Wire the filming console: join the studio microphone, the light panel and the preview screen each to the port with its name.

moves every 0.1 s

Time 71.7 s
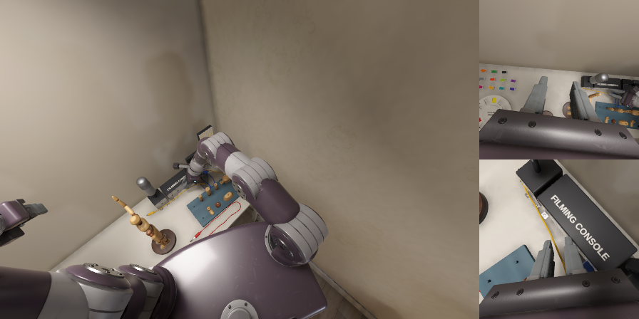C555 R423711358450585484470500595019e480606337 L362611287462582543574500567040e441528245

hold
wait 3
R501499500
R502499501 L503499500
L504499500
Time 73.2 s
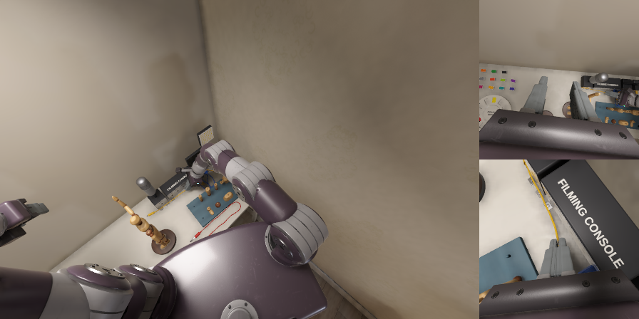C555 R425721357452585478458500591002e481616337 L363611287461582542574500567040e442528244

R502503499
R504492500500503501500
R507483501500506501500
R511474502500508501500
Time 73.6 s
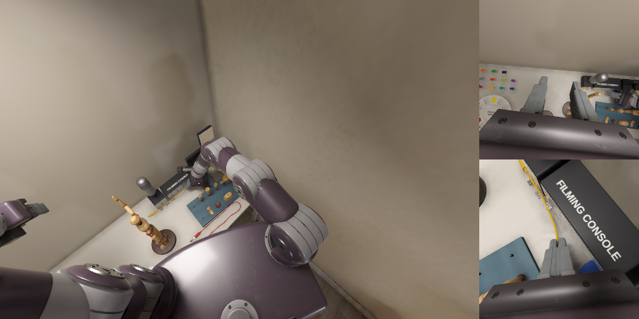C555 R427716357450584481464500593002e481613338 L363611287461582543574500567040e442528245

R515468502499508502500
R517465500499506502500
R517465498500502502500
R517466495501496502500
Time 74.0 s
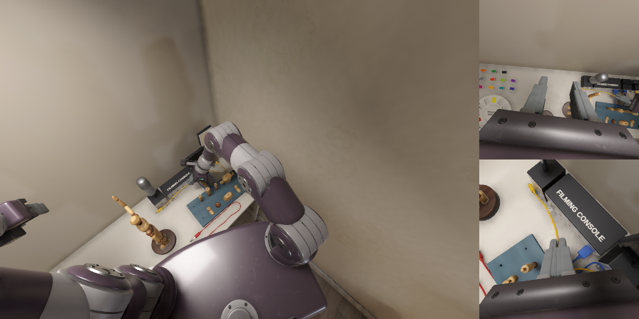C555 R433702358446583485470498595002e485596339 L363611287461582543574500567040e442528245

R518467491502489501500
R517471487503481500500
R517475484504475500500
R516478484504474500500
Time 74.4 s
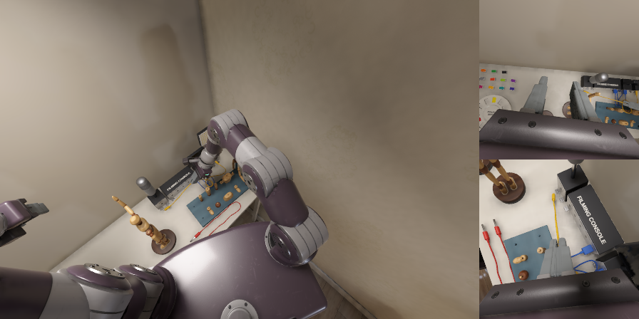C555 R440691352451583475445492583002e489584338 L363611287461582542574500567040e442528245

R514481485504476500500
R511485489503481499500
R508490491502486499500
R504494495501492500500
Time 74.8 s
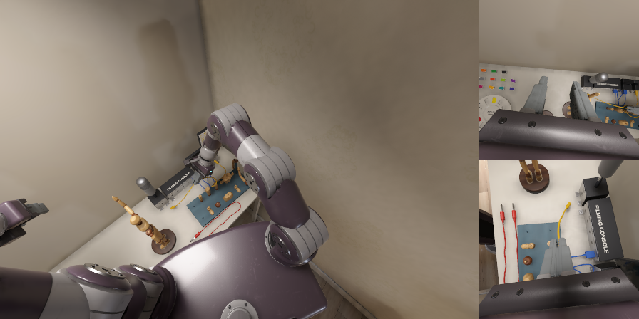C555 R444685348458585467426490567002e490579337 L363611287461582543574500567040e442528245

R502498498
hold
hold
hold
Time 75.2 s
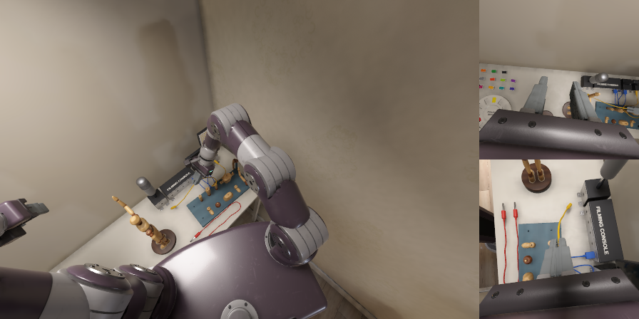C555 R444685348458584466426490566002e490579336 L363611287461582542574500567040e442528245

R501506503500501499500
R501513509501502497500
R501521514501502496500
R501527518501503495500
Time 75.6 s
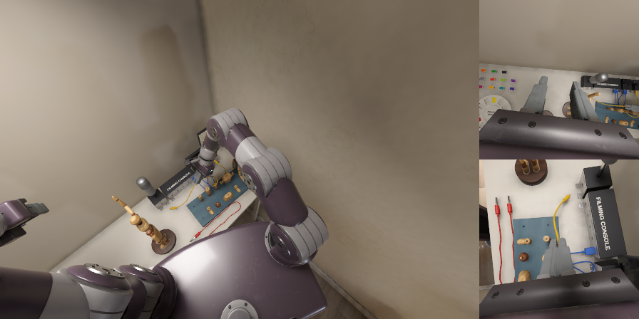C555 R444692353462586467427493568002e489584339 L363611287461582543574500567040e442528245

R502530519501503494500
R502530520501504494500
R502530519501504494500
R501528518501503494500
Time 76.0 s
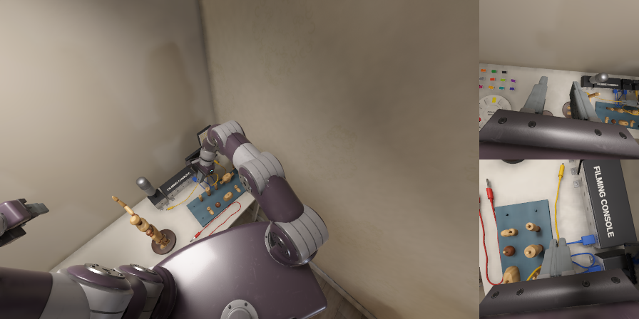C555 R444705361469590469429500571002e487598342 L363611287461582543574500567040e442528245

R501523515501503496500
R501517511501502497530
R501508506
hold
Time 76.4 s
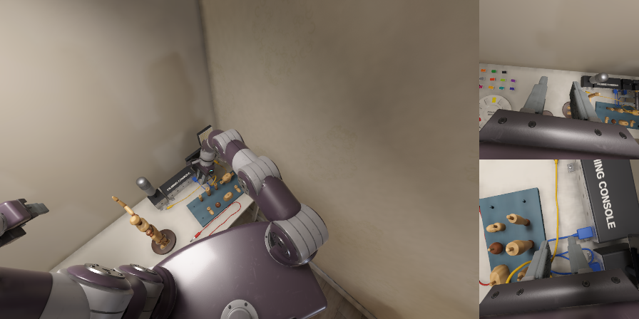C555 R444712365472591470431502572032e487608343 L363611287461582542574500567040e442528244

R501499500
hold
hold
hold
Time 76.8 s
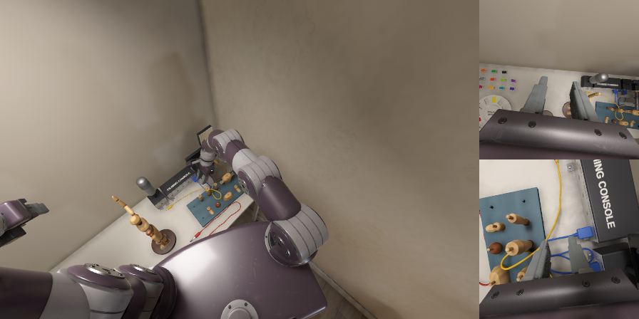C555 R444712365472591470431502572032e487608343 L363611287461582543574500567040e442528245

hold
hold
hold
R495498494500501500500
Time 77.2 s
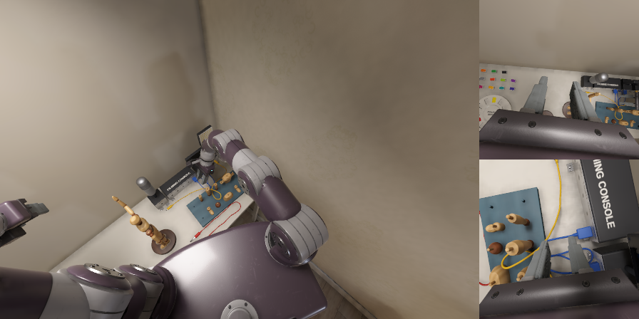C555 R444712365472591470431502572032e487608343 L363611287461582542574500567040e442528245

R487497488500502501500
R477496481499503502500
R470496474498504503500
R463497468498505504500
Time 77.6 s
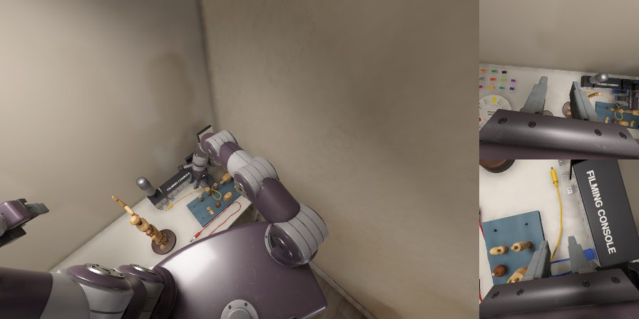C555 R433710356468590471435501576032e482606339 L363611287461582542574500567040e442528245

R458499465498506505500
R456502464497506505500
R458504466497505504497
R462506469498505504497
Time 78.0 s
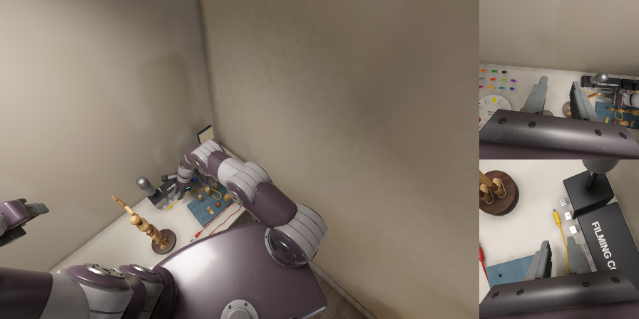C555 R415712342461587470441501581029e473608331 L363611287461582542574500567040e442528245

R467506473498505504500
R476505480
R484503487499502503500
R492502493
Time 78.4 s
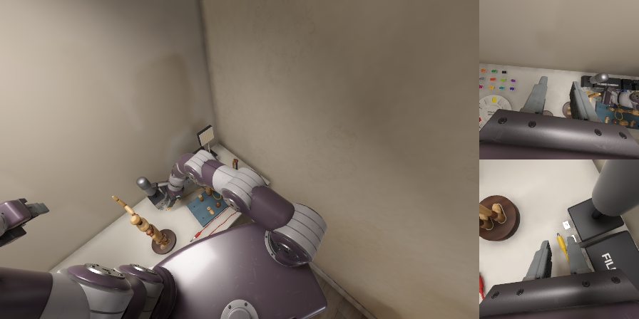C555 R406714334456585470445500583029e468613325 L363611287461582542574500567040e442528245

hold
hold
hold
R501508499501496499495
R500517499501493499494
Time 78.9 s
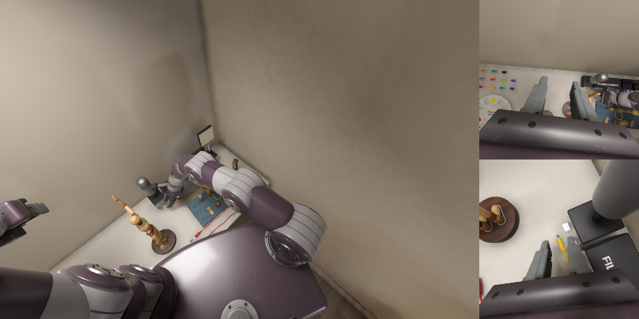C555 R405716334457585470443500582024e468615324 L363611287461582543574500567040e442528245

R500521499501494499500
R501519500501497500500
R501513500
R501507500500499500500
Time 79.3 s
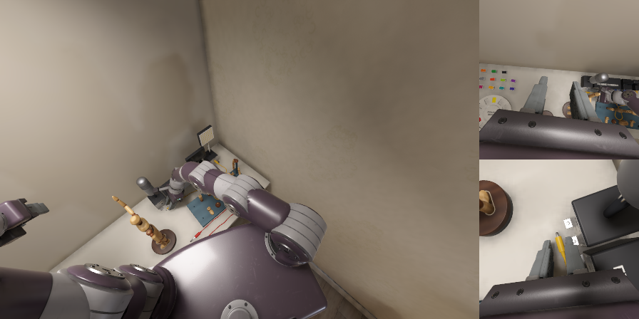C555 R405724334460586468438500578023e469626323 L363611287461582542574500567040e442528245

R500504500
R501504500
R501504499
R501502500
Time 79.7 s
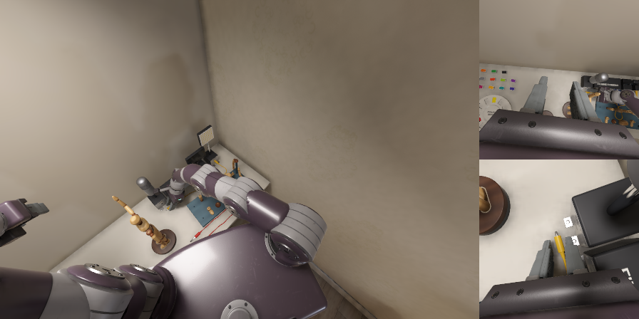C555 R405726334460586468437500578023e469630323 L363611287461582543574500567040e442528245

R501501499
hold
hold
R501501499500500500495
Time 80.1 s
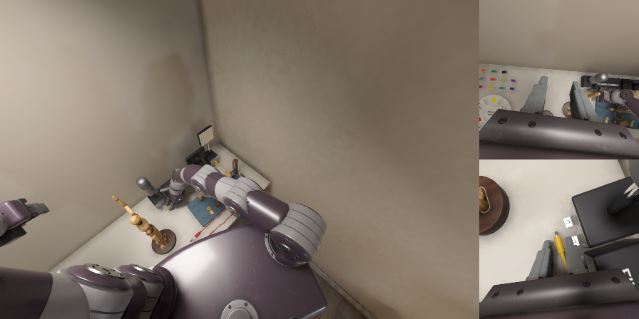C555 R405726334460586468437500578023e469630323 L363611287461582543574500567040e442528245

hold
hold
hold
R500500500500501501481
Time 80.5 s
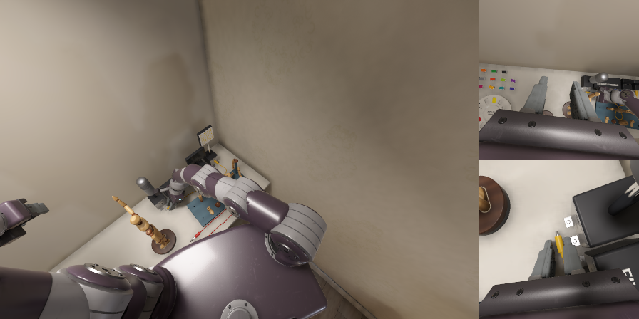C555 R405726334460586467438501578011e469630323 L363611287461582543574500567040e441528245

hold
hold
hold
R501499499
R502491499
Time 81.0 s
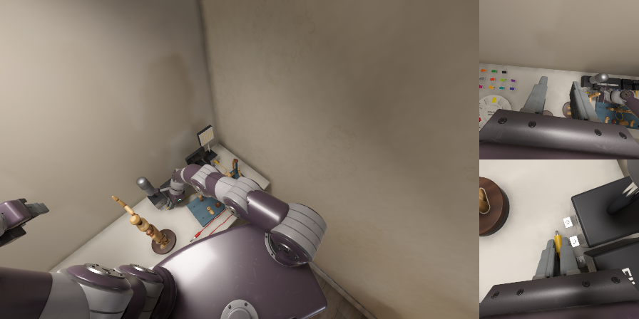C555 R405726334459586468438500579011e469630323 L363611287461582543574500567040e442528245

R502482500501501500500
R501475500501506500500
R502474499502512500500
R504481498504520500500e493457495 Le499501500
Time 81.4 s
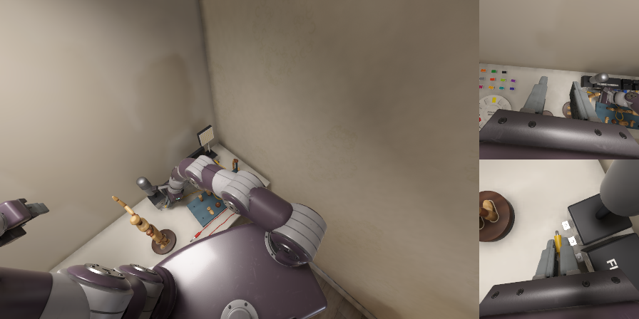C555 R405718334456586473446498584011e467615323 L363611287461582542574500567040e442528245

R506489498505526500500
R508494499505529500500
R509495499505530500500
R510495499506530500500
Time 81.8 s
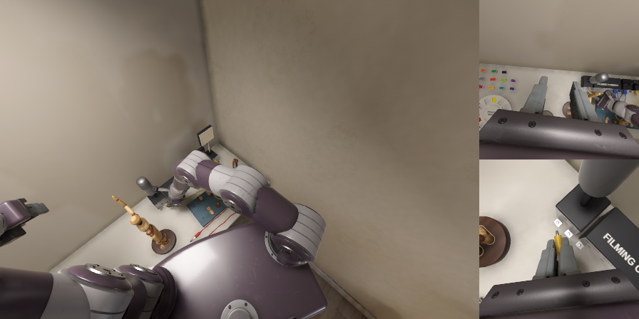C555 R407714334450587499483491598011e466604316 L363611287462582542574500567040e442528245

R510495499506530500500
R509496498505527500500
R508496497504524501500
R509495499504524501500e530527469
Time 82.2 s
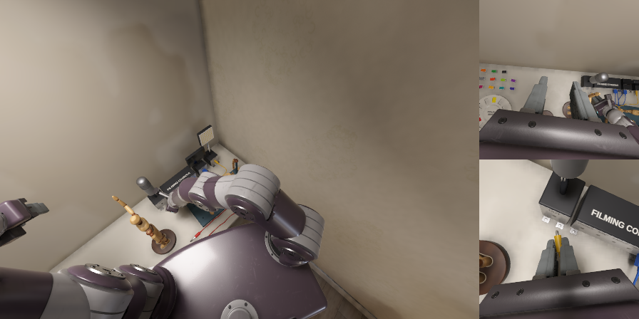C555 R411713334455586525522484596011e478610301 L363611287462582543574500567040e442528245

R512496503505527500500e519523475 Le501502500
R513498510506529498500e503515484 L501499500
R515501518507530496500e489509493
R519504524508527494500e481507501 Le501501500
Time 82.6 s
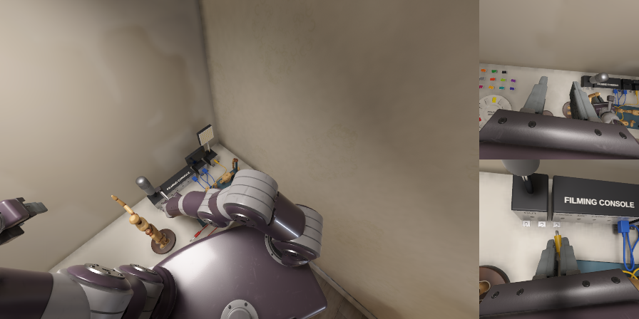C555 R416711338473584546557476578011e480616294 L363610287461582543574500567040e442528245

R522504529508521494500e483505507
R523505530508511495500e489503511
R521508528507499496500e498501513
R515510522505492497500e503504513
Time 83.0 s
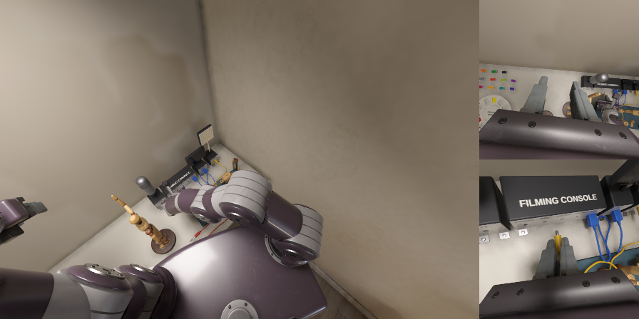C555 R425713349488580559567463564011e476617298 L363610287461582543574500567040e443528245

R507514515502493499500e500509510
R500515509501496500500e496511508 Le498498501
R496508505
R497502503
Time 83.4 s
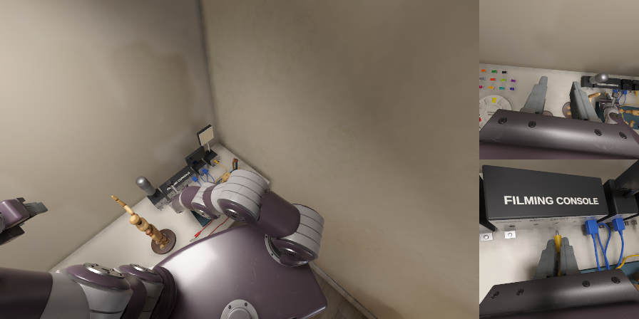C555 R425719354485579560562461568011e475621301 L363610287461582543574500567040e442527245

hold
hold
hold
hold
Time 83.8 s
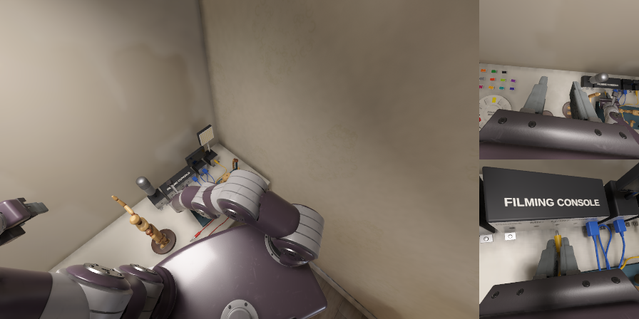C555 R425719355484579560562461568011e475621302 L363610287461582543574500567040e442527245

R500499502
R499500505
R498500505
R497500504
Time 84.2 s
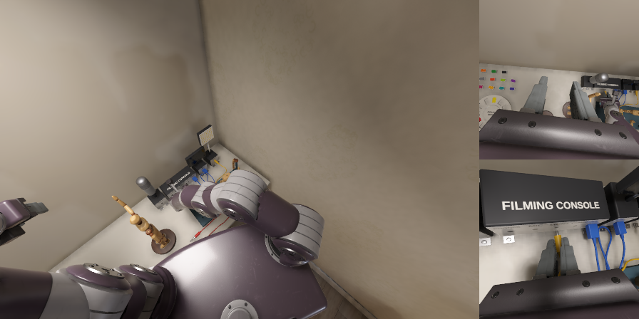C555 R424720356485579560562461568011e474622303 L363611287461582543574500567040e442527245

R497499504
R497499503
R497498503
R496498504
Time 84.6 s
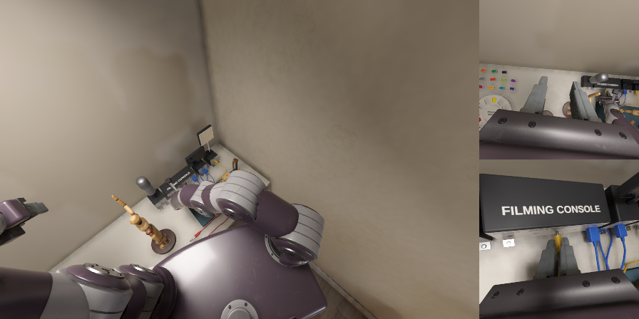C555 R423720358485579559562461568011e473622304 L363610287461582543574500567040e442527245

hold
hold
hold
R495499505
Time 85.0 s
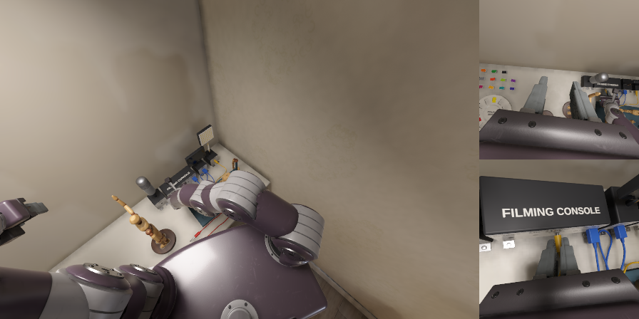C555 R422719358485579559562461568011e473622304 L363610287461582543574500567040e442527245

R492499507
R491499508
R489498510
hold
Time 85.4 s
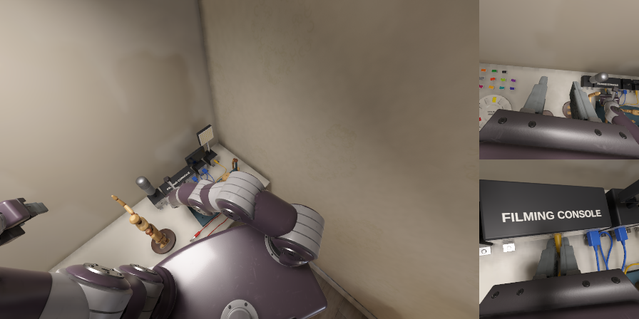C554 R421720360486580559562461568011e471623306 L362610288461582543574500567040e441527246

hold
hold
R496498503
R500498499
